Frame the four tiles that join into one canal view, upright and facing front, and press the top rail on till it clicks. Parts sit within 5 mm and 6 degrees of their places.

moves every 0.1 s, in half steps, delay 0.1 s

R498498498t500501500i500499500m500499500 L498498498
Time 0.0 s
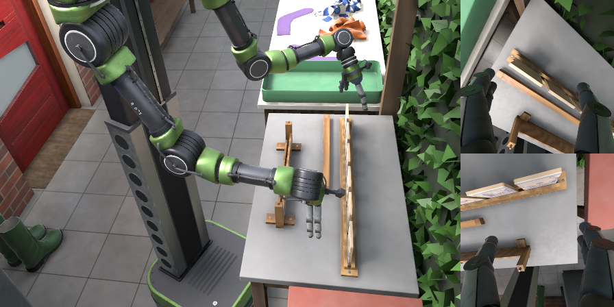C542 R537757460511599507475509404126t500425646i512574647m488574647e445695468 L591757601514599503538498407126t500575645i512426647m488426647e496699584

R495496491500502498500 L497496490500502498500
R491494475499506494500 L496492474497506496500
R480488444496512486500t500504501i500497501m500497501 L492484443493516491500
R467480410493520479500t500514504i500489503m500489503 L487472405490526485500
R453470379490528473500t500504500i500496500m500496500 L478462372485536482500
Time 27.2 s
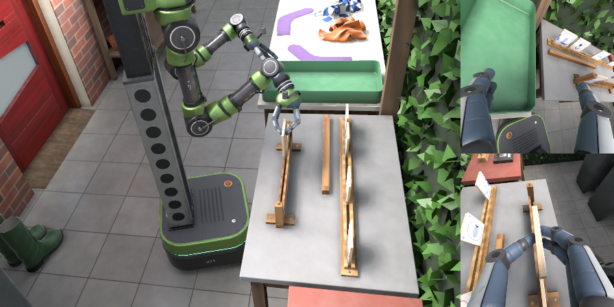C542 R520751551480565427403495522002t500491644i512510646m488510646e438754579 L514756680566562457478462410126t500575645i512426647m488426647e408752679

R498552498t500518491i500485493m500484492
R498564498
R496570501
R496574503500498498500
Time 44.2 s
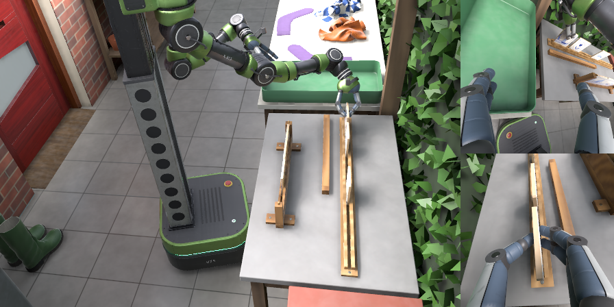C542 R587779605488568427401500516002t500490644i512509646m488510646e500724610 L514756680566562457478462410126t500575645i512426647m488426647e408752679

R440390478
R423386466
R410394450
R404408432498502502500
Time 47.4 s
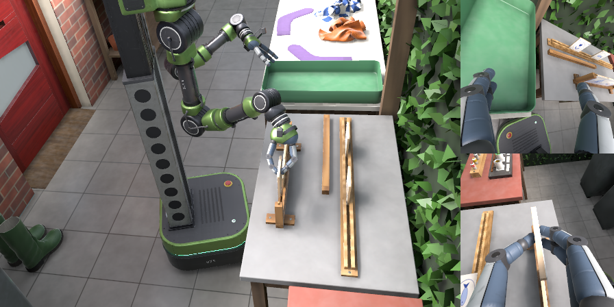C542 R512751502481567429403496522002t500491644i512509646m488510646e438754579 L514756680566562457478462410126t500575645i512426647m488426647e408752679

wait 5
R496498503
hold
hold
hold
R498502500500502498500
R496508501m500484492
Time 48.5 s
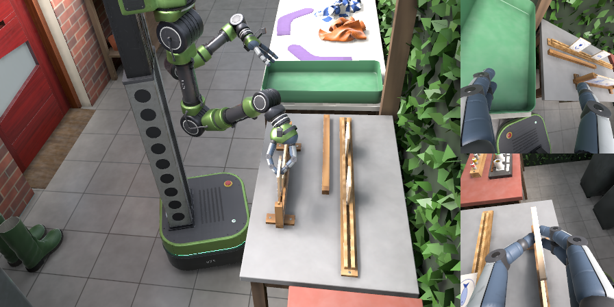C542 R512751502481567429403496522002t500491644i512509646m488510646e438754580 L514756680566562457478462410126t500575645i512426647m488426647e408752679

R496518501
R496524501
R496534501
R496540501
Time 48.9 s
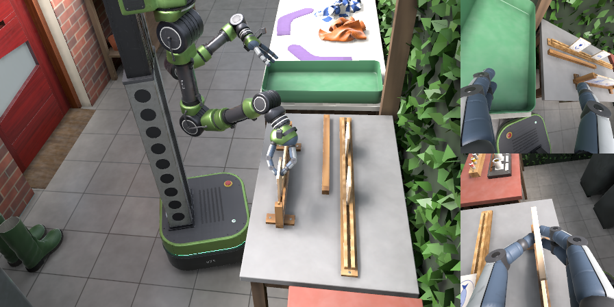C542 R512753502481567429403497523002t500491644i512509646m488510646e436754580 L514756680566562457478462410126t500575645i512426647m488426647e408752679

R496548501
R496552501
R496558501
R498558500500500498500
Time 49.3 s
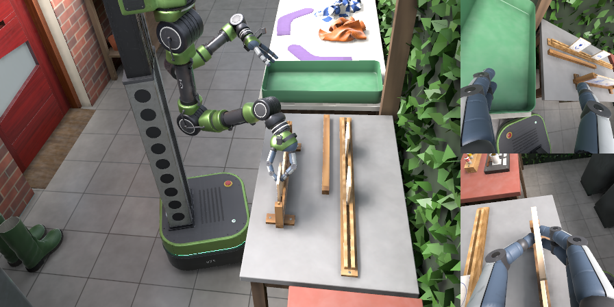C542 R512759502481568429403497523002t500491644i512509646m488510646e433753582 L514756680566562457478462410126t500575645i512426647m488426647e408752679

R500558500499500496500
R502558502499500496500
R500554502
R500550502
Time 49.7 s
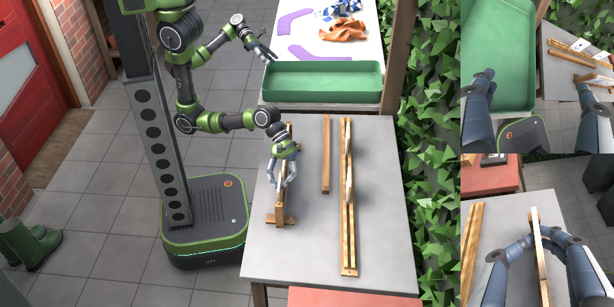C542 R512769501481568429403498523002t500491644i512509646m488510646e431753583 L514756680566562457478462410126t500575645i512426647m488426647e408752679

R500544500500500500500
R500540500500500502500t500517492
R500528500
hold
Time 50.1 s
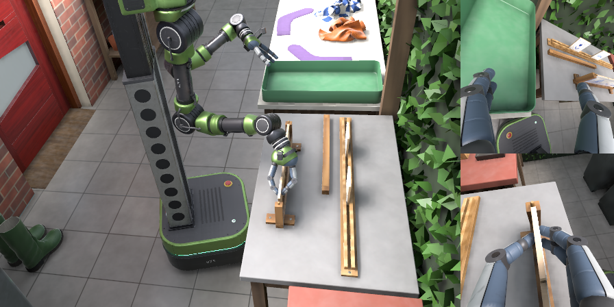C542 R512777501482568429403498523002t500491644i512509646m488510646e429753584 L514756680566562457478462410126t500575645i512426647m488426647e408752679

hold
hold
hold
R498500500t500509496i500491496m500492496
R498502500t500501500i500499500m500499500
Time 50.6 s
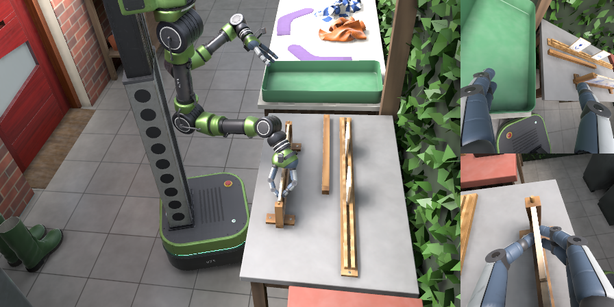C542 R512779502481567429403497523004t500490645i512510647m488511646e429753584 L514756680566562457478462410126t500575645i512426647m488426647e408752679

R498500500t500498500i500501500m500501500
Rt500497500i500503500m500502500
R498496500t500496500i500504500m500503500
R498490500t500501500i500500499m500500499
R498468500t500493500i500508500m500508500
R500442502t500495500i500505500m500505500
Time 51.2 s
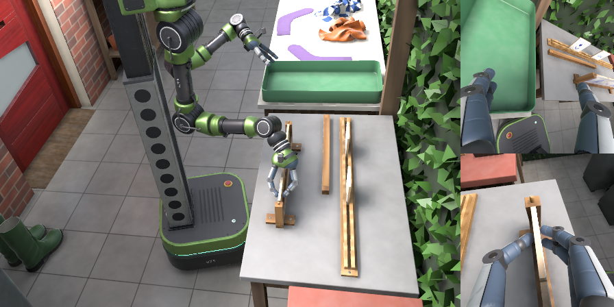C542 R512779502481567429403497523010t500486645i512513647m488513646e429753584 L514756680566562457478462410126t500575645i512426647m488426647e408752679

R508414515502500500500t500487501i500513501m500513501
R521398533504500499500t500495501i500504500m500504501
R541418565508498499500t500491501i500508500m500508501
R561450595510498497500t500496500i500503500m500503500
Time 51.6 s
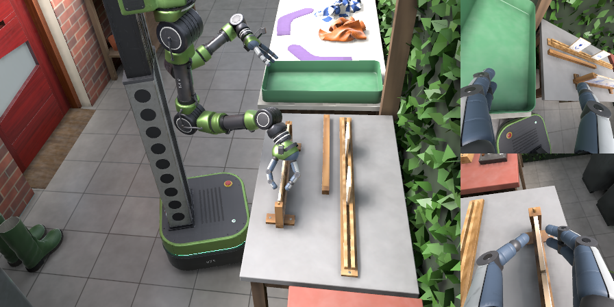C542 R513768503481568429403497523028t500477646i512522647m488523647e432753582 L514756680566562457478462410126t500575645i512426647m488426647e408752679

R574480615512496496500t500495500i500505500m500505500
R582496624514496496500
R582500628516496496500t500498500i500503500
R582502630516496496500t500498500m500502500
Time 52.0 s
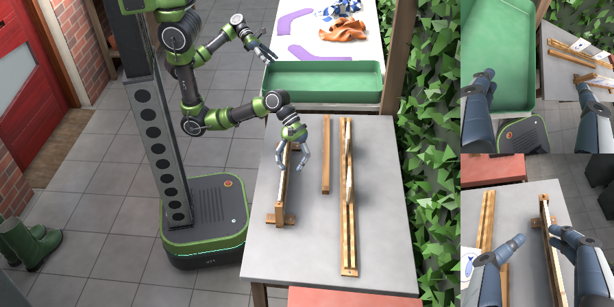C542 R524762518484572432402498521038t500472646i512527647m488527647e438754579 L514756680566562457478462410126t500575645i512426647m488426647e408752679

R582504630516498496500
R582504630516496496500i500501500
R584504630516496496500t500499500
R585504632516496496500t500499500i500502500m500501500
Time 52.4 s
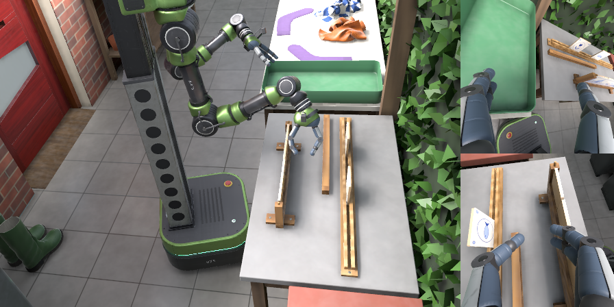C542 R536763536486576437402498520041t500470646i512528647m488529647e448753579 L514756680566562458478462410126t500575645i512426647m488426647e408752679

R584504630516496496500
R582508630516496496500t500499500m500501500
R580526624516496496500
R572548615514496496500
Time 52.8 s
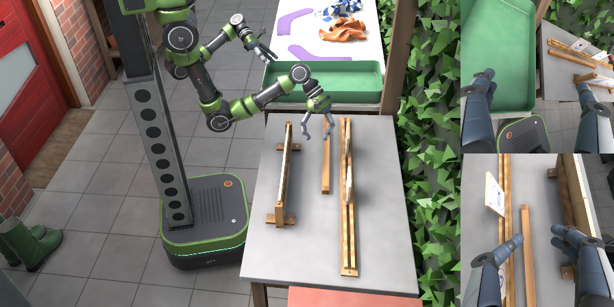C542 R551764558489582444401499517043t500469646i512530647m488529647e460751582 L514756680566562458478462410126t500575645i512426647m488426647e408752679

R554584587512498496500
R536608560
R519612532
R506596513
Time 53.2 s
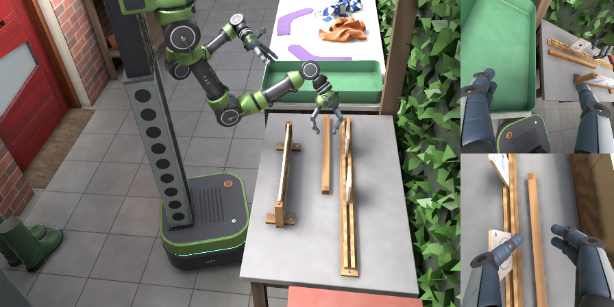C542 R561775573491585448401499516044t500469646i512530647m488530647e467749586 L514756680566562457478462410126t500575645i512426647m488426647e408752679

R501564504
hold
hold
R498504500
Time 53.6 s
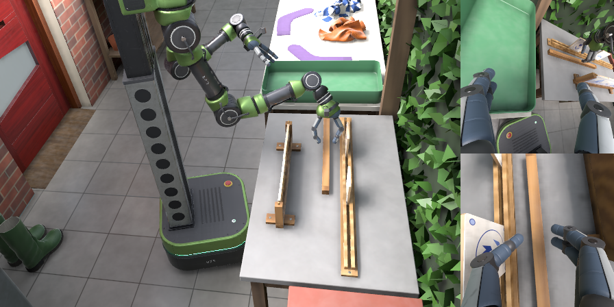C542 R562787575491586449401499516044t500469646i512530647m488530647e466749586 L514756680566562457478462410126t500575645i512426647m488426647e408752679

hold
hold
R498514500t500501500i500499500m500499500
R500528498500498498500t500504500i500496500m500496500
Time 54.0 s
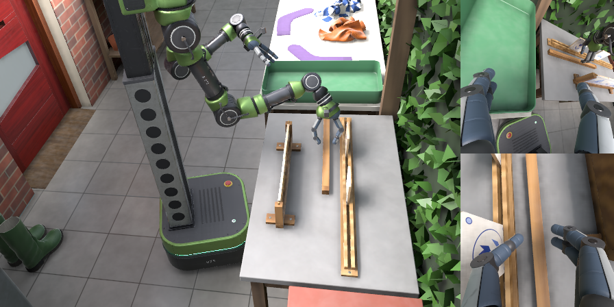C542 R562788575491586449401499516044t500469646i512530647m488530647e466749586 L514756680566562457478462410126t500575645i512426647m488426647e408752679

R498544498t500504499i500496499m500496499
R498550498t500504500i500496500m500496500
R498548498t500505500i500495500m500495500
R498542498t500505500i500495500m500495500
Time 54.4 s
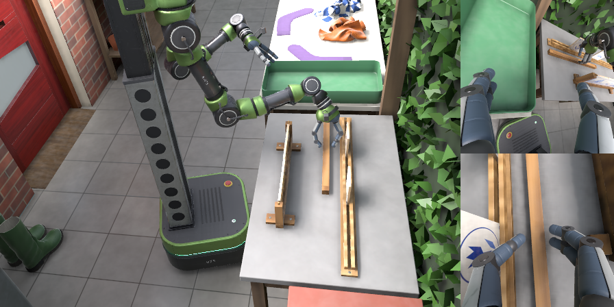C542 R562793575492586449401500515037t500473645i512527646m488526646e465750585 L514756680566562457478462410126t500575645i512426647m488426647e408752679

R498530500t500505500i500495500m500495500
Rt500505500i500495500m500495500
R498506500502500500500t500505500i500495500m500495500
Rt500505500i500495500m500495500
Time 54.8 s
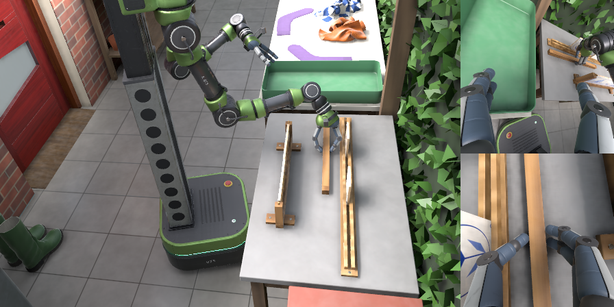C542 R562798575492586449401500515027t500478645i512522647m488521647e465750585 L514756680566562457478462410126t500575645i512426647m488426647e408752679

Rt500500499i500500499m500494500
Rt500504499i500497499m500497499
Rt500510496i500492497m500493497
Rt500516494i500488496m500489496
Rt500516494i500488496m500488496
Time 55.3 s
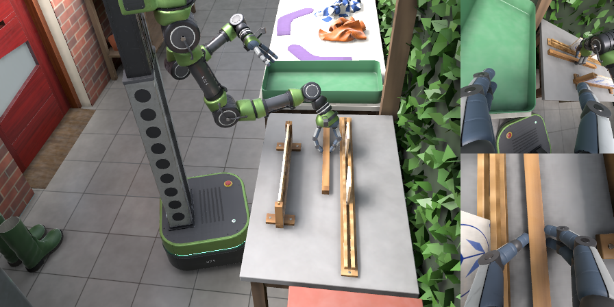C542 R562798575492586450401500515022t500480645i512519646m488519646e465750585 L514756680566562457478462410126t500575645i512426647m488426647e408752679

Ri500488496
R498498498
R497478496i500487496
R497452490
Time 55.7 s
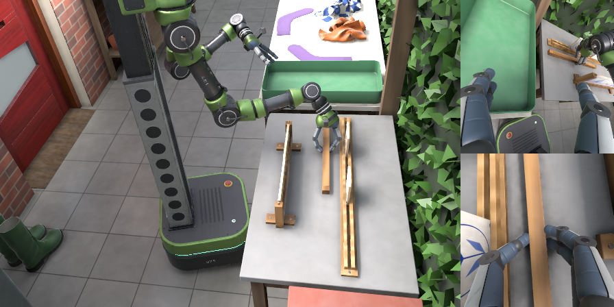C542 R562798575492586450401500515021t500481645i512519646m488519646e465750585 L514756680566562457478462410126t500575645i512426647m488426647e408752679

R490420471t500510497i500491498m500491498
R483396450498502500500
R475380433498502502500i500490497m500491497
R471374423t500512495i500489496m500489496
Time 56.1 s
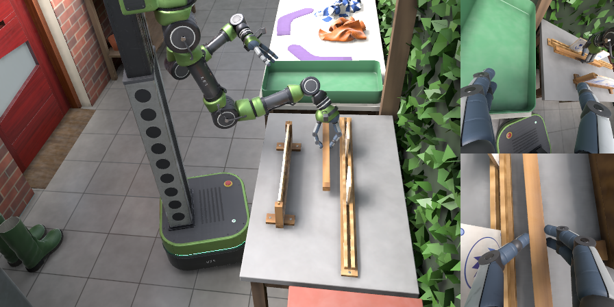C542 R561790572492586450401500515021t500481645i512519647m488519647e464750584 L514756680566562457478462410126t500575645i512426647m488426647e408752679

R465374420499502504500t500514495i500488496m500488496
R454382417i500487496
R430404419m500488496
R406428422
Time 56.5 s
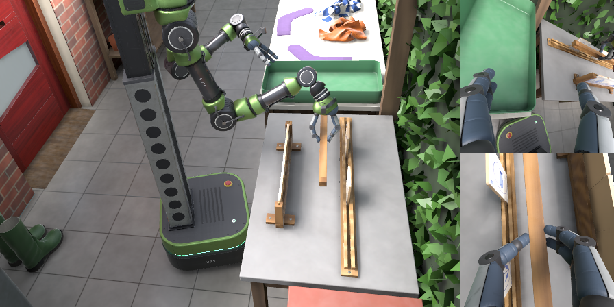C542 R556771560491586449401499516021t500481645i512519647m488519647e463750582 L514756680566562457478462410126t500575645i512426647m488426647e408752679

R383458427
R370478433
R362494438
R365500442
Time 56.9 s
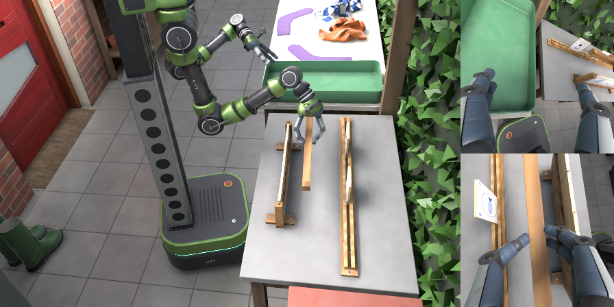C542 R538762547490586449401499516021t500481645i512519647m488519647e451753579 L514756680566562457478462410126t500575645i512426647m488426647e408752679

R382502452
R406500462
R440504476
R468506486
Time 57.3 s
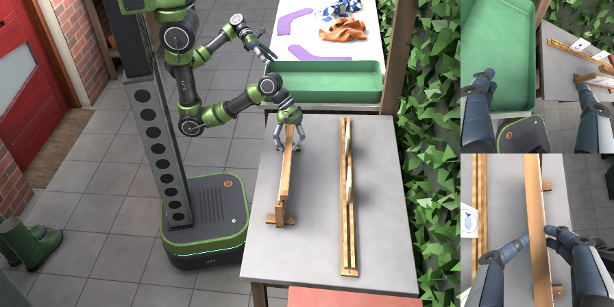C542 R521762540490586449401498516021t500481645i512519647m488519647e434753579 L514756680566562457478462410126t500575645i512426647m488426647e408752679

R487510496
R494508499
R498506500
R498502500
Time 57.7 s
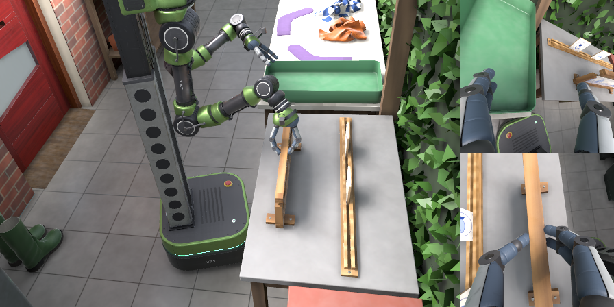C542 R518764539490585449401498516021t500481645i512519647m488519647e429753580 L514756680566562457478462410126t500575645i512426647m488426647e408752679

hold
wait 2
R498504502501502504500
R498508502501502506500
R498514502
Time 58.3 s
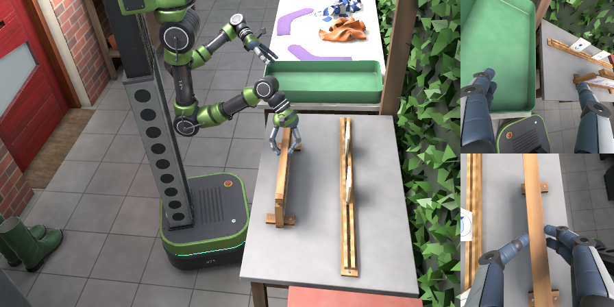C542 R518765539490585449401498516021t500481645i512519647m488519647e429753580 L514756680566562457478462410126t500575645i512426647m488426647e408752679

R498516502
R496520503
R496518501
R498514500
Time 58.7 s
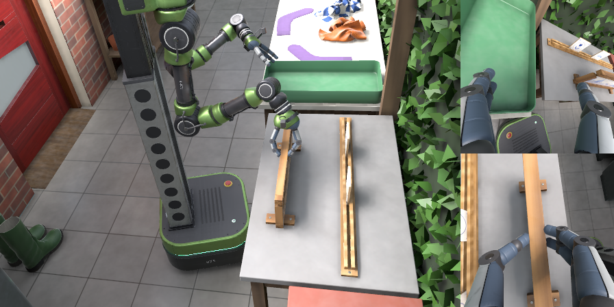C542 R518767539487585449402495517021t500481645i512519647m488519647e429753580 L514756680566562457478462410126t500575645i512426647m488426647e408752679

R498508500
R498504500
R498502500
hold
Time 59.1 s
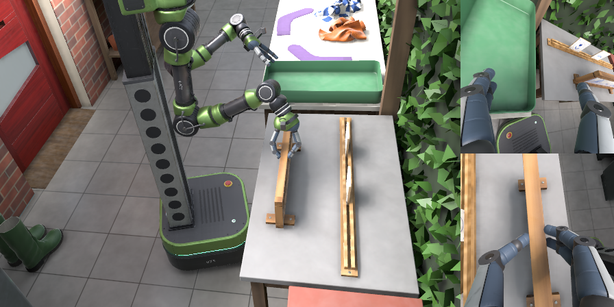C542 R518769539487585449402495517021t500481645i512519647m488519647e429753580 L514756680566562457478462410126t500575645i512426647m488426647e408752679

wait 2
R498500500t500518493i500484493m500484494
R498504500t500530484i500474487m500475488
R498506500t500538476i500467482m500468483
R498510500m500468483
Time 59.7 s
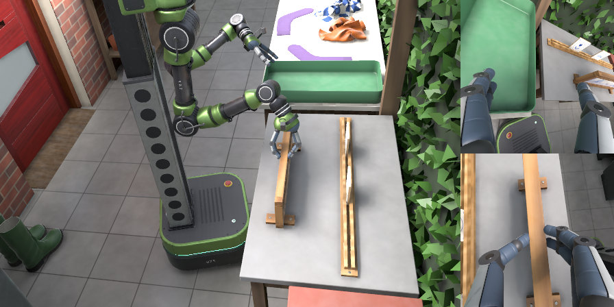C542 R518770539487585449402496517019t500482644i512518646m488518646e428753580 L514756680566562457478462410126t500575645i512426647m488426647e408752679

R498514500i500467483
R498518500
R498520500m500467483
R498522500
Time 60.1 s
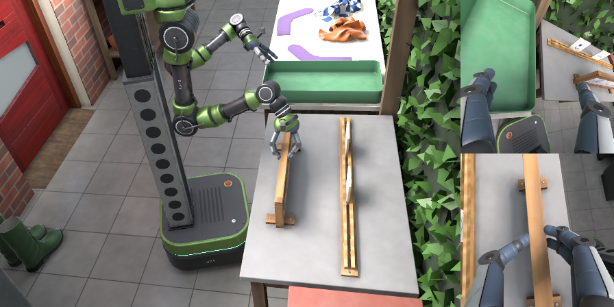C542 R518770539487585449402496517019t500483644i512519646m488518646e428753580 L514756680566562457478462410126t500575645i512426647m488426647e408752679

R498524500t500537476m500468484
hold
R498516500
R498508500
R498502500502500502500
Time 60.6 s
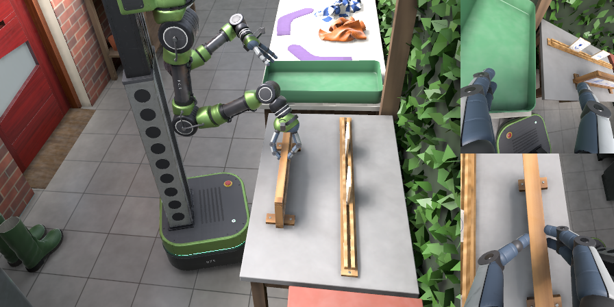C542 R518770539488585448402496517019t500483644i512519646m488518646e428753580 L513756680566562457478462410126t500575645i512426647m488426647e408752679

R498496500
R498494502
R498494502
hold
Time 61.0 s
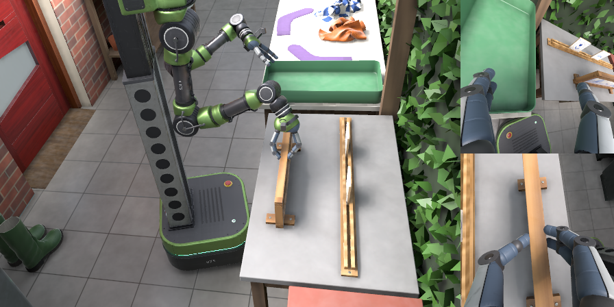C542 R518770539487585449402495518019t500483644i512519646m488518646e429753580 L514756680566562457478462410126t500575645i512426647m488426647e408752679

hold
R498494502
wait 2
R498496502t500521491i500482494m500483494
R498498502t500499500i500499500m500499500
Rt500499500i500501500m500501500
R498496500t500498500i500502500m500502500
R498494500t500498499i500503499m500503499
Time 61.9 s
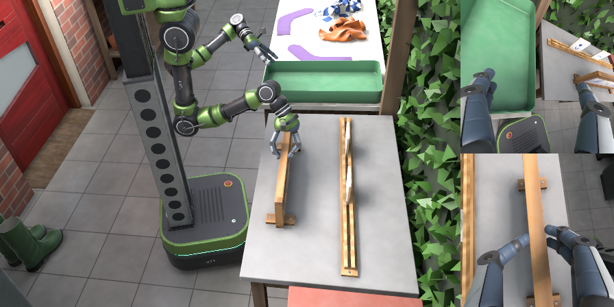C542 R518770539487585449402495518022t500481644i512520647m488520647e429753580 L514756680566562457478462410126t500575645i512426647m488426647e408752679

R498490500t500492500i500508499m500508499
R498474500t500481501i500516500m500516500
R496454503498500500500t500484501
R499426508488500500500
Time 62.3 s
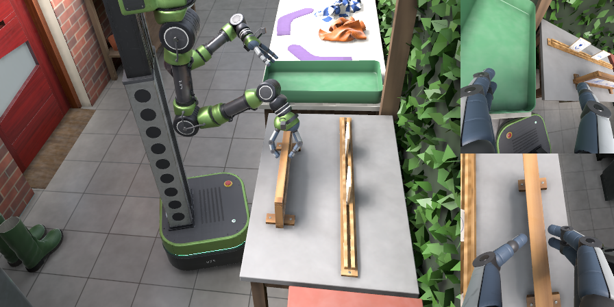C542 R518769539487585449402495517033t500475644i512525646m488525646e429753580 L514756680566562457478462410126t500575645i512426647m488426647e408752679

R498406518478498499500
R502396528467498498500
R501396534462498499500
R500408532462498499500
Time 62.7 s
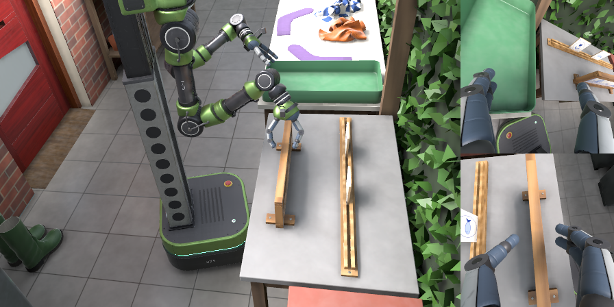C542 R518756541488580442401497517058t500462645i512537647m488537647e433753579 L514756680566562457478462410126t500575645i512426647m488426647e408752679

R500426528468498500500
R500452518478498501500
R499474508
hold
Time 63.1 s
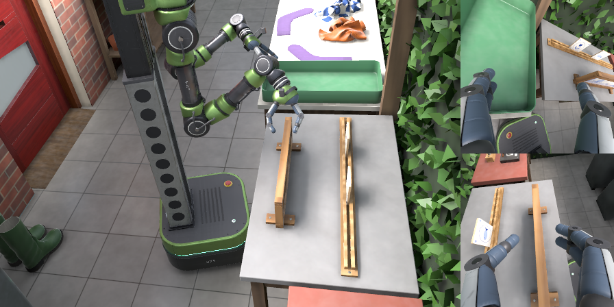C542 R519743545489569428401500516058t500462645i512537647m488537647e437754579 L514756680566562457478462410126t500575645i512426647m488426647e408752679

R498496500
hold
hold
hold
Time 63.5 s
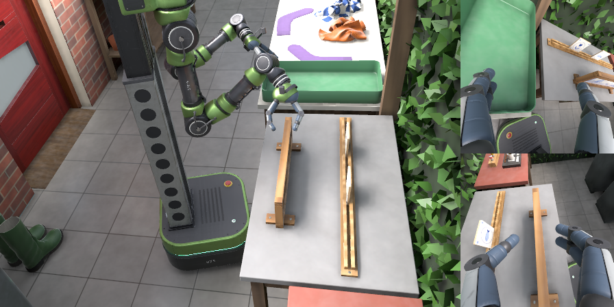C542 R519742546488567427401500516058t500462645i512537647m488537647e438754579 L514756680566562457478462410126t500575645i512426647m488426647e408752679

hold
hold
hold
hold
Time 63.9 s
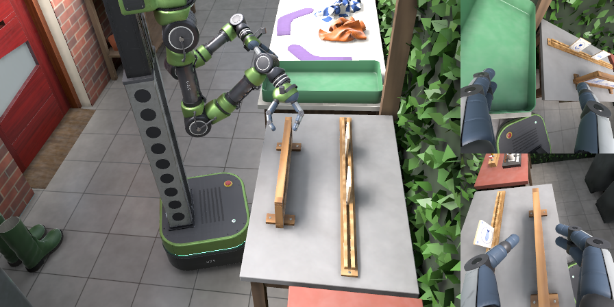C542 R519742546488567427401500516058t500462645i512537647m488537647e438754579 L514756680566562457478462410126t500575645i512426647m488426647e408752679

hold
hold
hold
hold
